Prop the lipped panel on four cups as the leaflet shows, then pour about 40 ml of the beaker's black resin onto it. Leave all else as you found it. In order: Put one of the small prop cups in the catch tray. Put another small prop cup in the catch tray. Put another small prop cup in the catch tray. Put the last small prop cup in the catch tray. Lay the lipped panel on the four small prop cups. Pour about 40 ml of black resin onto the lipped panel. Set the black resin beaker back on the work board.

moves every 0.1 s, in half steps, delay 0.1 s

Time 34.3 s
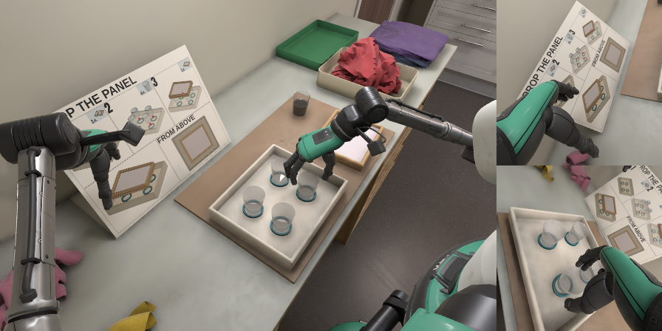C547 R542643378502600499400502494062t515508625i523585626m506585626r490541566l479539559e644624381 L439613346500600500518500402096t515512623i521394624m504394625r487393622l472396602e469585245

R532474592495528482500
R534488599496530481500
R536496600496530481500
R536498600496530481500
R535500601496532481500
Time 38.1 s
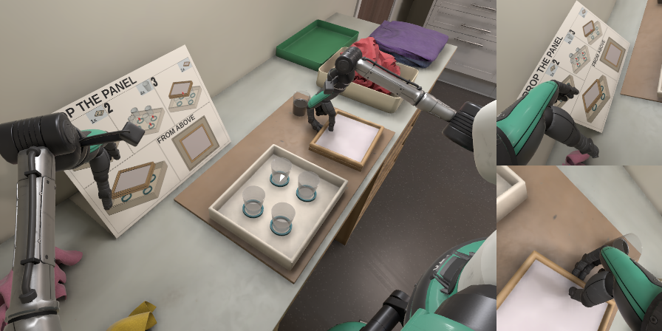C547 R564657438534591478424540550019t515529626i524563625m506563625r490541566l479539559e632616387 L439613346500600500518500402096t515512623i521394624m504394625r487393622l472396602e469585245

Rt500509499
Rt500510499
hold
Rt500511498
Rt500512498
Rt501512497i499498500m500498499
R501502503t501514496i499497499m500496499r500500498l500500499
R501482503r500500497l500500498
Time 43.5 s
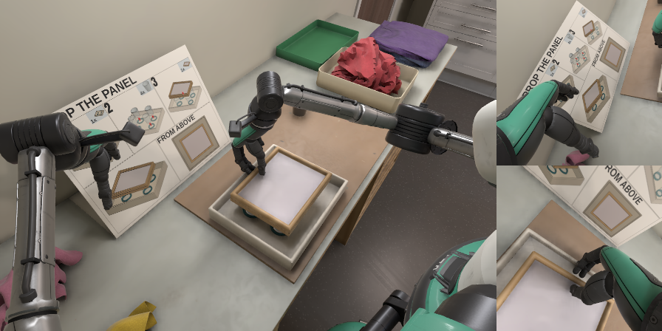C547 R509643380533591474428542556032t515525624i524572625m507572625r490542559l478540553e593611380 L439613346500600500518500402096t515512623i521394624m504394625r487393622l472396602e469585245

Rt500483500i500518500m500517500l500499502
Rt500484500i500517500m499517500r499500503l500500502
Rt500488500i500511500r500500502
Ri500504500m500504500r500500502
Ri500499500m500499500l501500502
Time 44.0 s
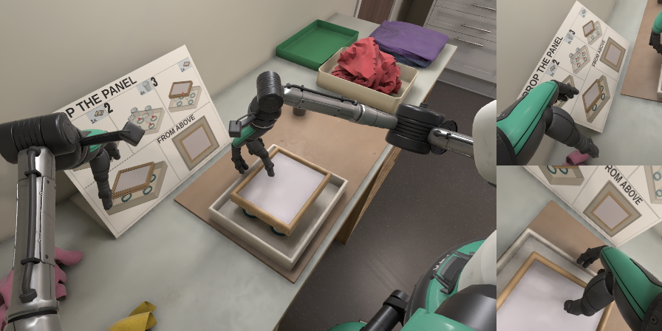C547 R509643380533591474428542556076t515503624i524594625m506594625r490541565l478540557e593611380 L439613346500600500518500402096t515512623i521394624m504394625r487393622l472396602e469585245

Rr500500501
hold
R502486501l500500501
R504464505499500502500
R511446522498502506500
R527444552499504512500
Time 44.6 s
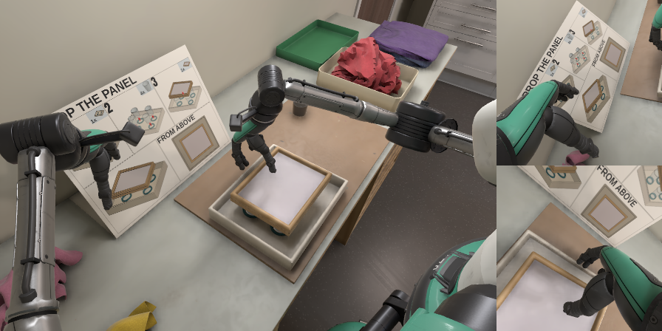C547 R510637382532591474428541556076t514501624i524592625m506593625r490541566l479539559e594608381 L439613346500600500518500402096t515512623i521394624m504394625r487393622l472396602e469585245

R542456580498508518500
R551474596497508522500
R555490601497508522500
R555498601497508522500
R555500601494510523500
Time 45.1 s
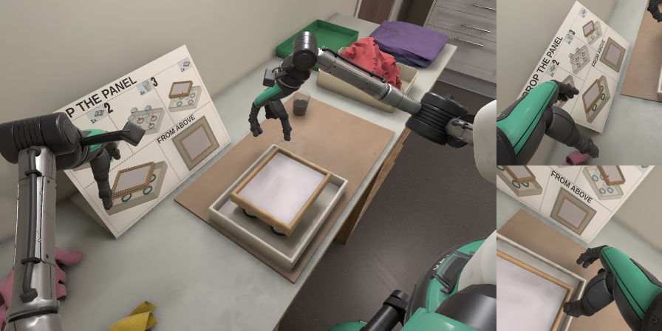C547 R521631405513595470425529560076t514501624i524592625m506593625r490541566l479539559e611610387 L439613346500600500518500402096t515512623i521394624m504394625r487393622l472396602e469585245

R554500602496510524500e565504511
R554500602497508522500
R555500601497508522500
R553502599497510522500
R553502599499510523500
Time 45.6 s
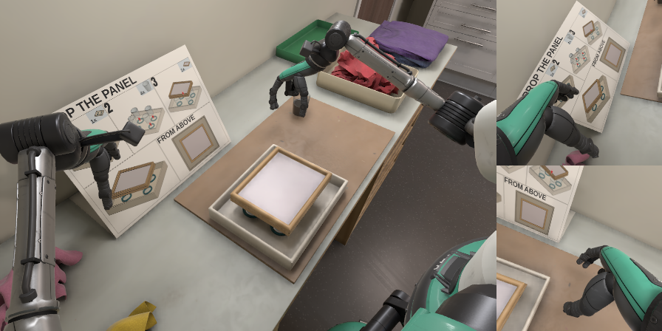C547 R534631431491594466426517565076t514501624i524592625m506593625r490541566l479539559e624611389 L439613346500600500518500402096t515512623i521394624m504394625r487393622l472396602e469585245

R555502601497510522500
R555502601496508524500
R553504599497508522500
R549510594499510523500
R540516576499508519500
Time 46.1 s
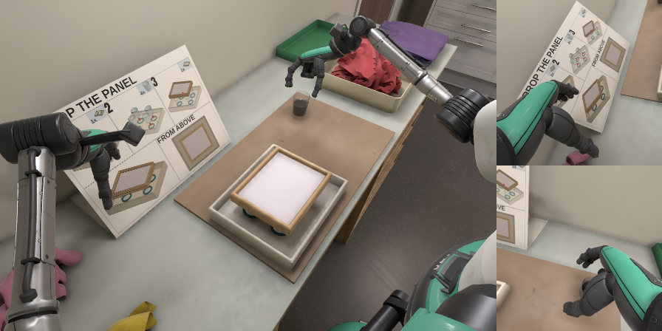C547 R547632457470589465429504570076t514501624i524592625m506593625r490541566l479539559e625608390 L439613346500600500518500402096t515512623i521394624m504394625r487393622l472396602e469585245

R527526550499506512500
R512526525
R503514509
R499502502502500501500
hold
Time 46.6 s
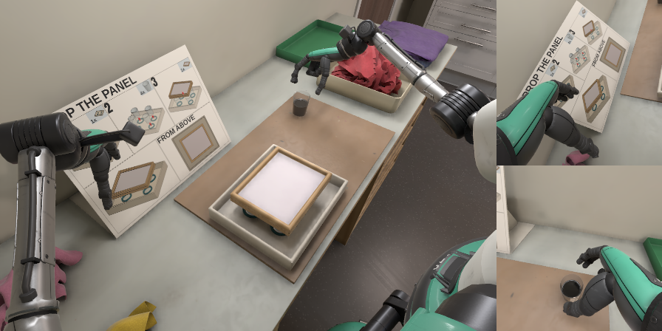C547 R550636464464587465430500572076t514501624i524592625m506593625r490541566l479539559e622607390 L439613346500600500518500402096t515512623i521394624m504394625r487393622l472396602e469585245

hold
R499518497
R496540495
R493552493
R495548494
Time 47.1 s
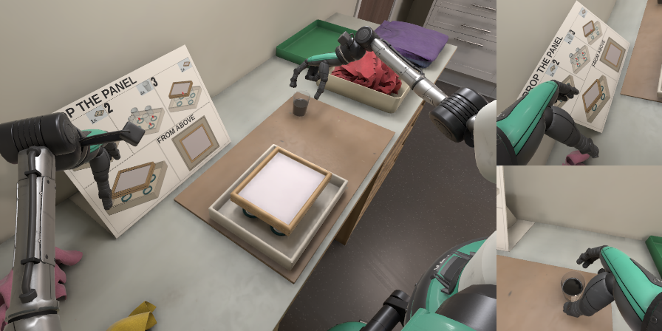C547 R549643463464587465430500572076t514501624i524592625m506593625r490541566l479539559e622610389 L439613346500600500518500402096t515512623i521394624m504394625r487393622l472396602e469585245

R496544495
R496538495
R495524497
R498510499
hold
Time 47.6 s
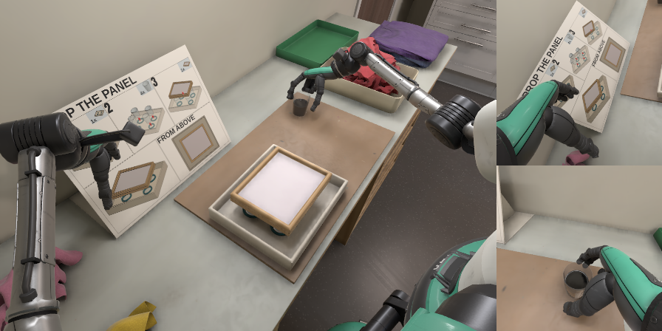C547 R548651462464587465430500572076t514501624i524592625m506593625r490541566l479539559e621613388 L439613346500600500518500402096t515512623i521394624m504394625r487393622l472396602e469585245

hold
hold
R502476501
R503452502
R505428506
R508424506501500498500
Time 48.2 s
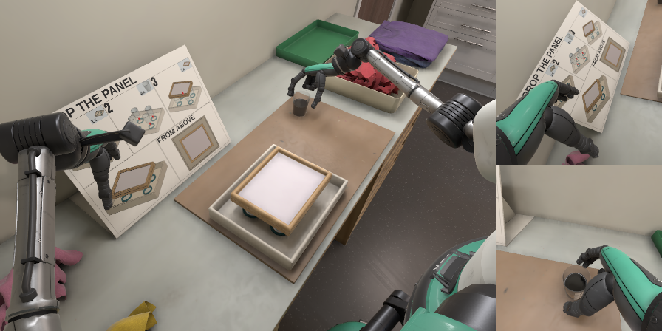C547 R549645463464587465430500572076t514501624i524592625m506593625r490541566l479539559e622610389 L439613346500600500518500402096t515512623i521394624m504394625r487393622l472396602e469585245

R507444507
R505474503
R502494501
hold
hold
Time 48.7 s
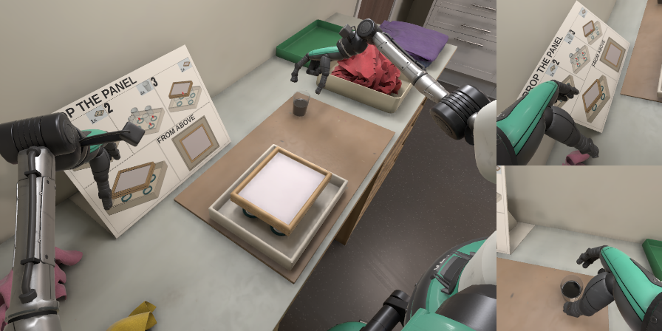C547 R550636464465587466430500572076t514501624i524592625m506593625r490541566l479539559e622607390 L439613346500600500518500402096t515512623i521394624m504394625r487393622l472396602e469585245

hold
R498522496e506506499
R495544494e505516496
R495554494e502522494
R495550494499500502500e497522493
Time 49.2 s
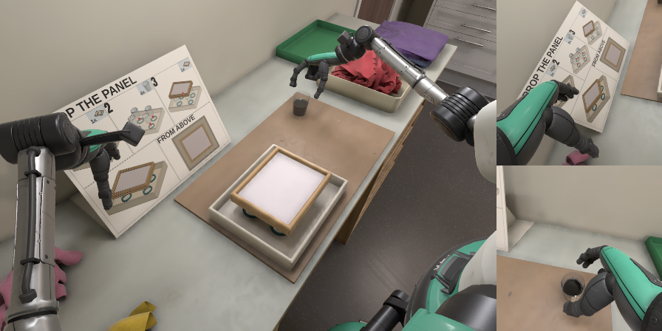C547 R549643463465587466430500572076t514501624i524592625m506593625r490541566l479539559e623609389 L439613346500600500518500402096t515512623i521394624m504394625r487393622l472396602e469585245

R496546495e497518493
R496542495e496516495
R498526496
hold
hold
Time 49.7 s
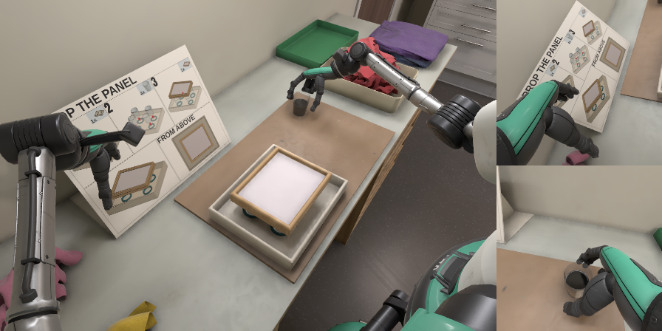C547 R548651462464587465430500572076t514501624i524592625m506593625r490541566l479539559e622613388 L439613346500600500518500402096t515512623i521394624m504394625r487393622l472396602e469585245

R500498500
Rt501504500i500497500m500497500
Rt501507500i500495500m500495500
Ri500495500m500495500
Rt500506500i500495500m500495500
Rt500505500i500495500m500495500
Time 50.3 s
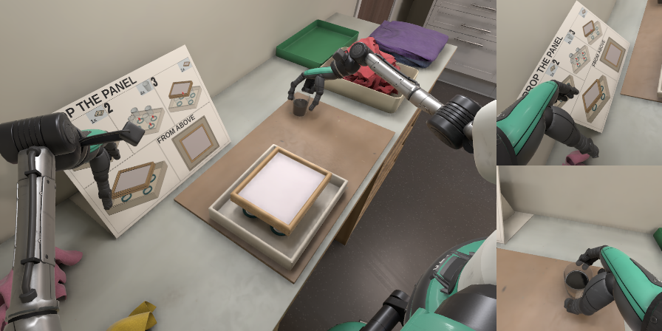C547 R548651462464587465430500572063t515509624i524586625m506587625r490541566l479539559e622613388 L439613346500600500518500402096t515512623i521394624m504394625r487393622l472396602e469585245

Rt500505500i500495500m500495500
Rt500504500i500495500m500495500
Rt500504500i500495500m500495500
Rt500504500i500495500m500495500
Rt500504500i500495500m500495500
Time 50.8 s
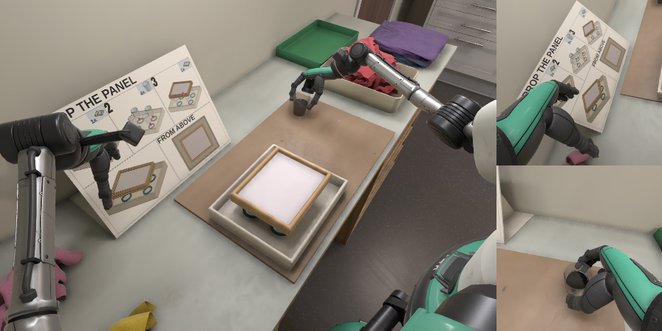C547 R548651462464587465430500572048t515515624i524578625m506579625r490541566l479539559e622613388 L439613346500600500518500402096t515512623i521394624m504394625r487393622l472396602e469585245

Rt500504500i500495500m500495500
Rt499500500i500499500m500499500
Rt500506500i500498500m500498500
Rt501512498i499496499m500496498r500500497l500500498
R500494500t501515498i499494499m500494498l501500497
R500474500t501513498r500500497
R500446500t501514498i500492499m500492499r500500497l501501498
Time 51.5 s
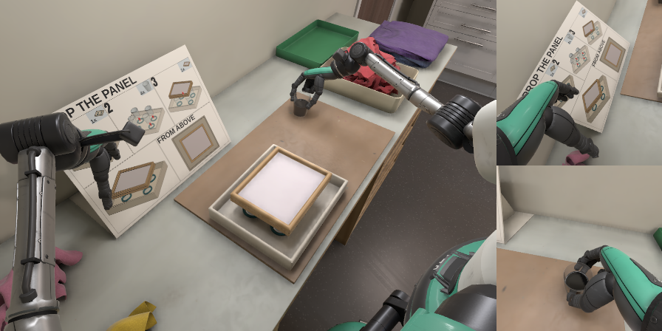C547 R548650462464587465430500572043t515518624i523576625m506576625r490541563l479539557e622612388 L439613346500600500518500402096t515512623i521394624m504394625r487393622l472396602e469585245

R499416497l500500498
R498398489501496498500r500500497l500500498
R489398466504490498500l500500498
R482412442507484497500m500493498r500501497l500501498
R474442417511478495500
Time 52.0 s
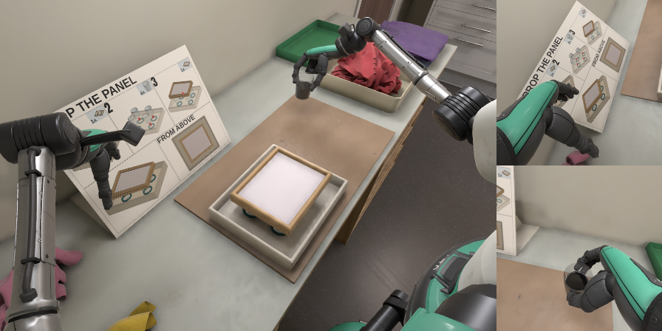C547 R547629457467588466427499569042t515518624i524575625m506576625r490540559l479540553e626608390 L439613346500600500518500402096t515512623i521394624m504394625r487393622l472396602e469585245

R471468400512474493500e535516495
R468488391512472493500r499501498l500501498
R466494390513470495500
R465500389513470495500
R466500387512470493500
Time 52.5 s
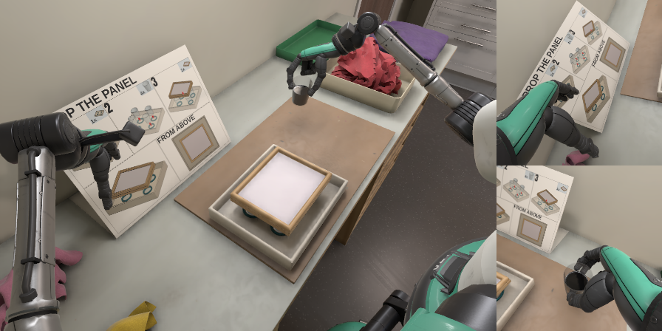C547 R540622432479593471414496550042t515518624i524575625m506576625r490542556l478542551e633613388 L439613346500600500518500402096t515512623i521394624m504394625r487393622l472396602e469585245

R466500387512470493500
R466498387512470493500
R466500387512470493500
R468498388513470495500
R468498388513472495500
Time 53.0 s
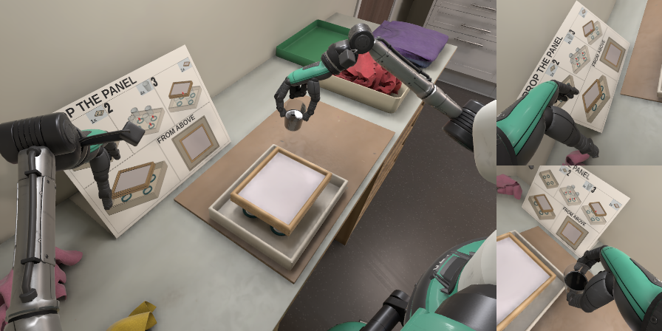C547 R532623403491597478403497526042t515518624i524575625m506576625r490542556l478542551e631616387 L439613346500600500518500402096t515512623i521394624m504394625r487393622l472396602e469585245

R468500391515472493500e468498500
R472508406516476494500e470498501
R479514428521480495500
R488512458527490496500
R495502482531496497500
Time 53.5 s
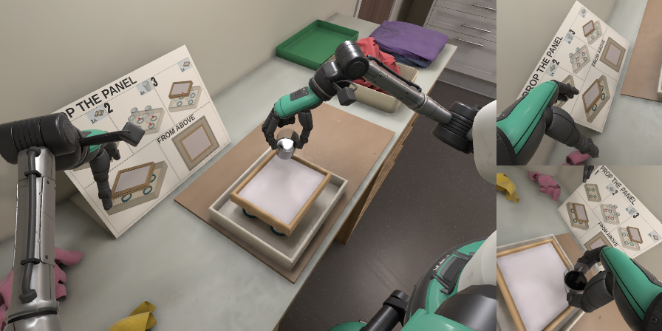C547 R525625380500600494400500505042t515518624i524575625m506576625r490542556l478542551e624616387 L439613346500600500518500402096t515512623i521394624m504394625r487393622l472396602e469585245

R501500496530500499500
R501500498524500500500
R501500498513500499500
R500498500506500499500
hold
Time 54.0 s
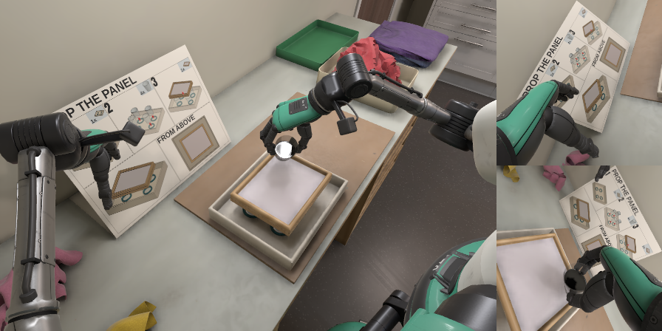C547 R525625380501599513400500505042t516518624i524575625m506576625r490542556l478542551e623614388 L439613346500600500518500402096t515512623i521394624m504394625r487393622l472396602e469585245

hold
R501498496511502498500
R501496491525504495500
R501498488532502495500
R500504490534500497500t501515497i499492499m500492498r500501500
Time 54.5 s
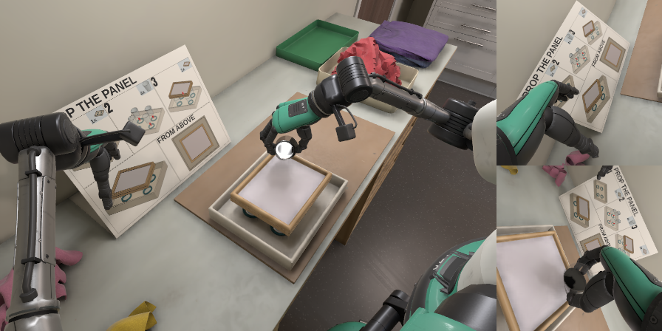C547 R525625380503597525400502507042t516518624i524575625m506576625r490542556l478542551e621613388 L439613346500600500518500402096t515512623i521394624m504394625r487393622l472396602e469585245

R501508491533500498500
R500508493530500499500
R501504496523500499500
R501502496514500497500
R501502496508500498500
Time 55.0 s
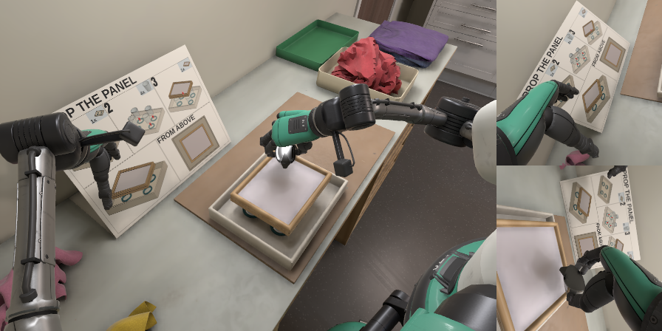C547 R525626379505588548400501507042t516518624i524575625m507575625r490543556l478542551e619612388 L439613346500600500518500402096t515512623i521394624m504394625r487393622l472396602e469585245

R499502497507500500500
R499502497507500500500
R499502497508500498500
R499504497508500498500
R499502497509500501500
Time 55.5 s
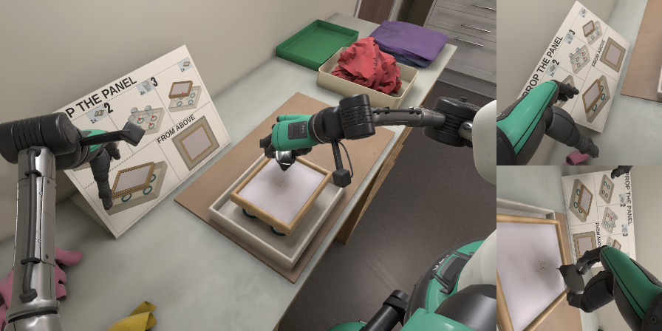C547 R525627378505584554400502507042t516518624i524575625m507575625r490543556l478542551e618612388 L439613346500600500518500402096t515512623i521394624m504394625r487393622l472396602e469585245

R502502497507500500500
R502502497507500500500
R499502497508500498500
R499502497510500500500
R499502497508500498500
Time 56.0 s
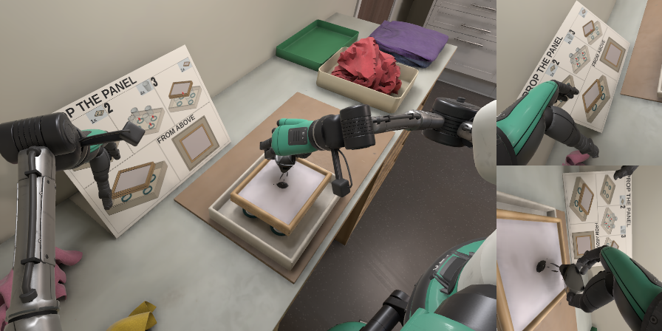C547 R525628378506580560400501508042t516518624i524575625m507575625r490543556l478542551e617612388 L439613346500600500518500402096t515512623i521394624m504394625r487393622l472396602e469585245

R501502498507500500500
R501504498507500500500
R501504498509500501500
R501502496508500498500
R501502496508500498500
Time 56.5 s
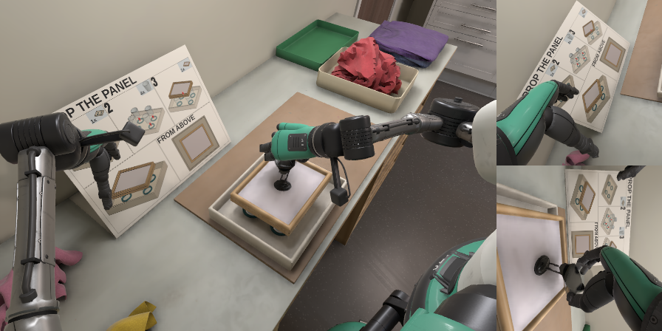C547 R525629378505576565400500508042t516518624i524575625m507575625r490543556l478542551e616612388 L439613346500600500518500402096t515512623i521394624m504394625r487393622l472396602e469585245

R499502497507500500500
R499502497507500500500
R501504496508500498500
R501504496510498500500
R499502497509498501500
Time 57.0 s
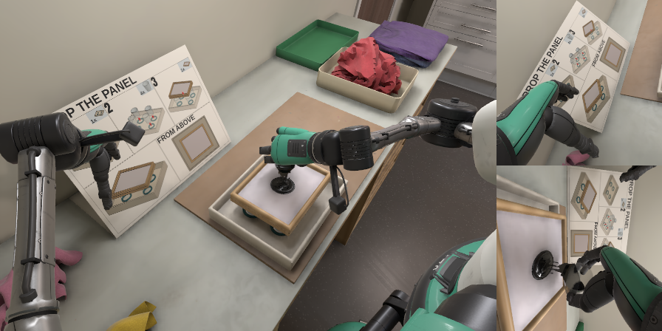C547 R525629377506571570400501508042t516518624i524575625m507575625r490543556l478542551e615613387 L439613346500600500518500402096t515512623i521394624m504394625r487393622l472396602e469585245

R501502498507500500500
R499504497507500500500
R499504497508500498500
R499504497508500498500
R501502498508500498500
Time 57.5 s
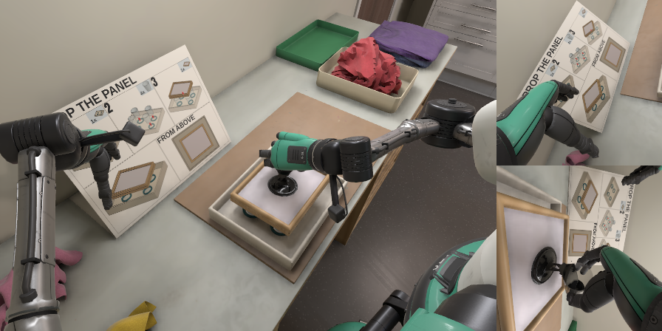C547 R525630377506565575400500507042t516518624i524575625m507575625r490543556l478542551e614613387 L439613346500600500518500402096t515512623i521394624m504394625r487393622l472396602e469585245

R502504497507500500500
R501504496507500500500
hold
hold
hold
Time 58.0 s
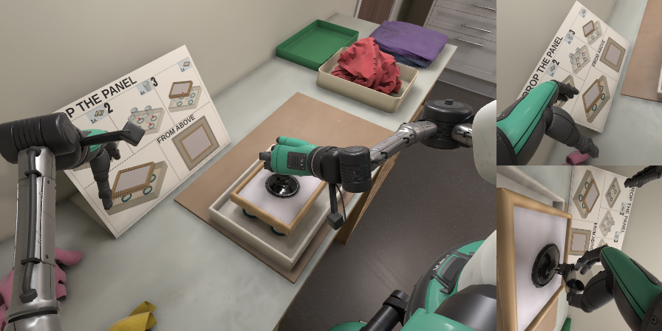C547 R525631376506561579400500507042t516518624i524575625m507575625r490543556l478542551e614613387 L439613346500600500518500402096t515512623i521394624m504394625r487393622l472396602e469585245

hold
hold
hold
hold
hold
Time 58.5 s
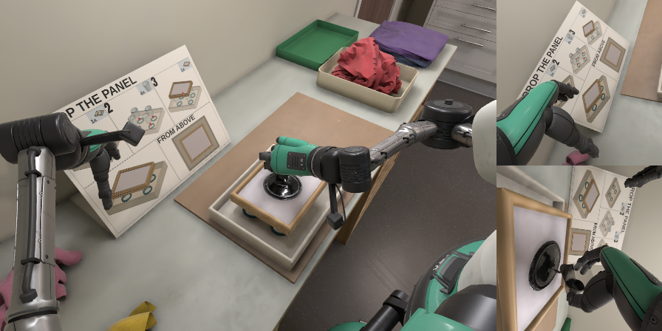C547 R525631376506561579400500507042t516518624i524575625m507575625r490543556l478542551e614613387 L439613346500600500518500402096t515512623i521394624m504394625r487393622l472396602e469585245

hold
R502498501
R501494503490500500500
R501488506480500501500
R500484510469500503500
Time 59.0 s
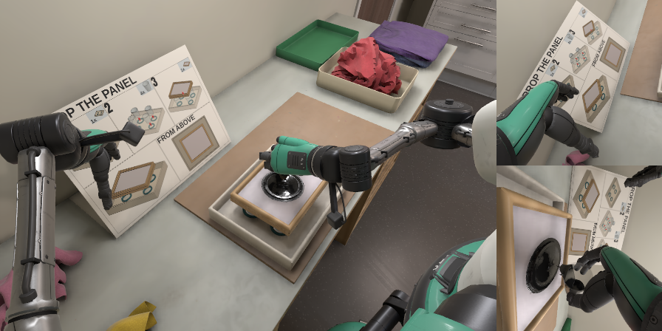C547 R525630377506565576400501507042t516518624i524575625m507575625r490543556l478542551e615613387 L439613346500600500518500402096t515512623i521394624m504394625r487393622l472396602e469585245

R501482513463500504500
R501480513460500502500e520492506
R502480511460500502500e518492505
R502482511459502503500
R503484517459502503500
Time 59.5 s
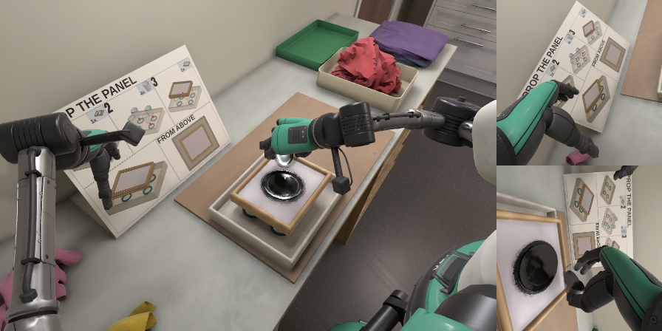C547 R525627378504586551400501507042t516518624i524575625m507575625r490543556l478542551e619612388 L439613346500600500518500402096t515512623i521394624m504394625r487393622l472396602e469585245

R511484544464508507500
R521482575470516511500
R528486594474522514500
R529492600474524514500
R529498600474524514500
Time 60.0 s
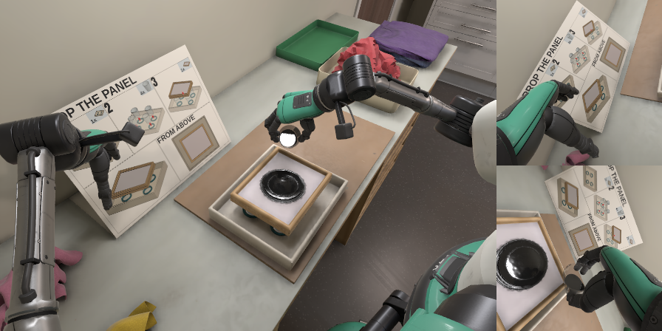C547 R529623393501597524402496519042t516518624i524575625m507575625r490543556l478542551e630612389 L439613346500600500518500402096t515512623i521394624m504394625r487393622l472396602e469585245

R529500600473522515500
R529500600473522515500
R530500601474524514500
R530500598472524512500
R530500598472524512500
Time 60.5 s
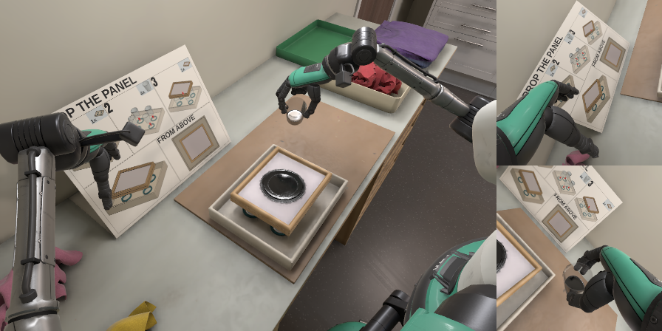C547 R536624418491600499409492540042t516518624i524575625m507575625r490543556l478542551e636613388 L439613346500600500518500402096t515512623i521394624m504394625r487393622l472396602e469585245

R530500598473522515500
R530500598474522514500e492488504
R530500598474524514500
R530502598474524514500
R531514596474524514500
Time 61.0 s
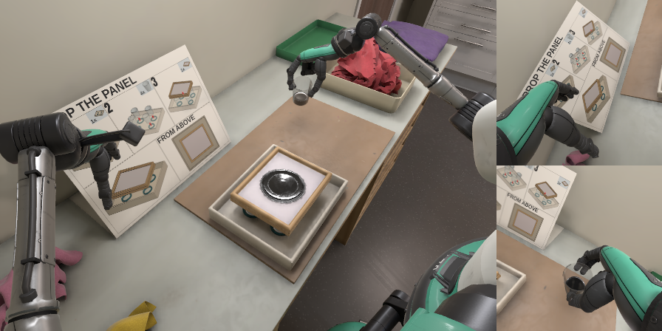C547 R543624443477595477419495559042t516518624i524575625m507575625r490543556l478542551e632610389 L439613346500600500518500402096t515512623i521394624m504394625r487393622l472396602e469585245

R529526592474524514500
R522556574480518511500
R515582552488512507500
R507596525493506503500
R503590507
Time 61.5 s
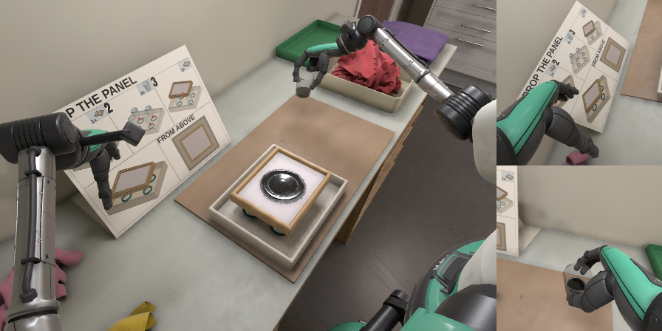C547 R548636462464586465430500571042t516518624i524575625m507575625r490543556l478542551e623609390 L439613346500600500518500402096t515512623i521394624m504394625r487393622l472396602e469585245

R500568500
R500544500
R500528500
R499522497501502498500
R499514497
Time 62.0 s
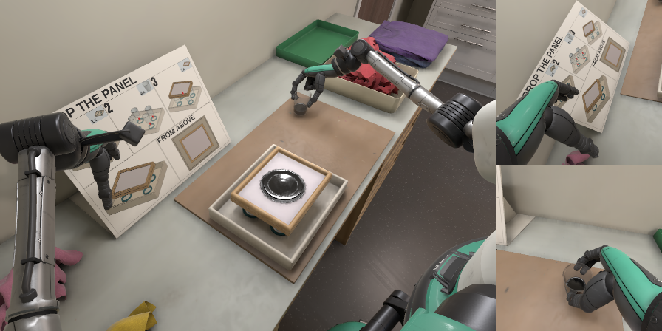C547 R548650462464586464430500571042t516518624i524575625m507575625r490543556l478542551e622613388 L439613346500600500518500402096t515512623i521394624m504394625r487393622l472396602e469585245

hold
hold
Rt500508499i499496499m500496499
Rt500499500i500499500m500499500
Ri500501500m500501500
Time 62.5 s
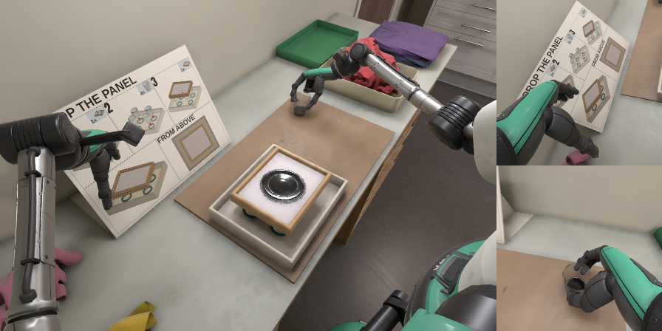C547 R548651462464586465431500572043t516518624i524575625m507576625r490543556l478542551e622613388 L439613346500600500518500402096t515512623i521394624m504394625r487393622l472396602e469585245

Rt500499500i500502500m500502500
Rt500499500i500502500m500502500
Rt500498500i500503500m500503500
Rt500492500i500508500m500508500r500500503l500499503
Rt499488500i500512500m500512500r500499504
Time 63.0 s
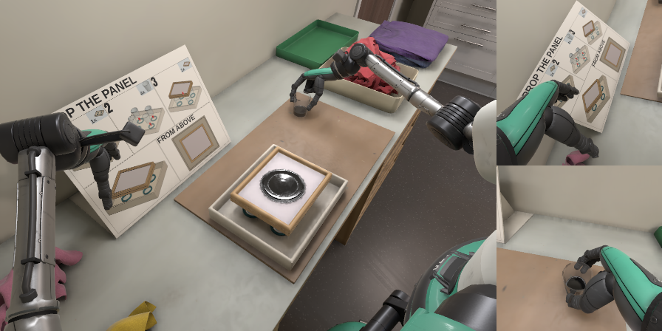C547 R548652462464586465431500572050t516514624i524579625m507580625r490543556l478542551e622613388 L439613346500600500518500402096t515512623i521394624m504394625r487393622l472396602e469585245

Rr500498507l501498506
hold
Rr500501503l500500503
Rr500500502l500500502
R502486501
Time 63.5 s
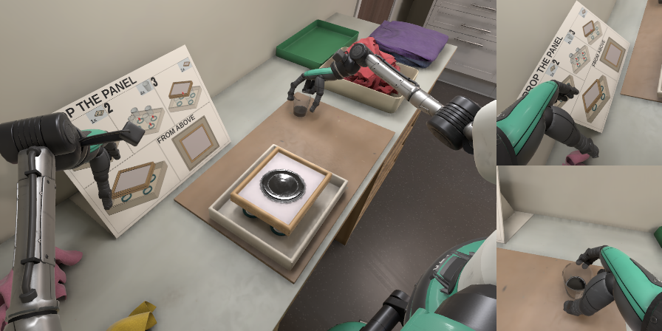C547 R548651462464586465431500572072t515503624i524590625m507590625r490541564l478540558e622613388 L439613346500600500518500402096t515512623i521394624m504394625r487393622l472396602e469585245

R504462505
R509434508r500499501l501500501
R510410510
R512396511r500500501
R510394510
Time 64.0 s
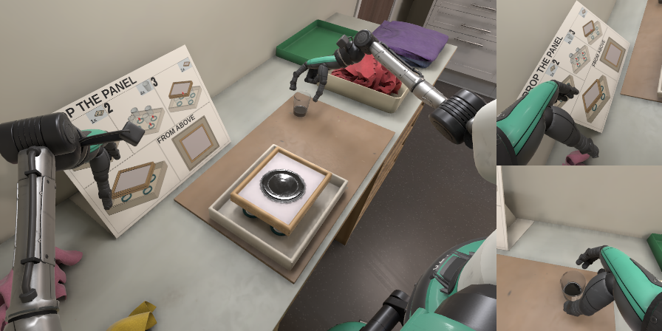C547 R550637463464586465431500572072t515503624i524590625m507590625r490540566l479539559e623606390 L439613346500600500518500402096t515512623i521394624m504394625r487393622l472396602e469585245

R509406508
R507424507
R505450503
hold
hold
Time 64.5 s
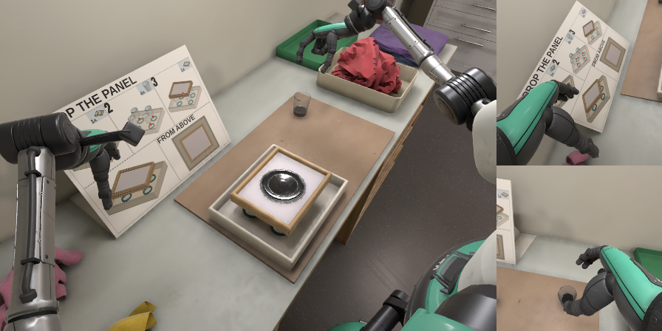C547 R552618465464586465431500572072t515503624i524590625m507590625r490540566l479539559e621597392 L439613346500600500518500402096t515512623i521394624m504394625r487393622l472396602e469585245

R500500500
hold
R500498500
hold
hold
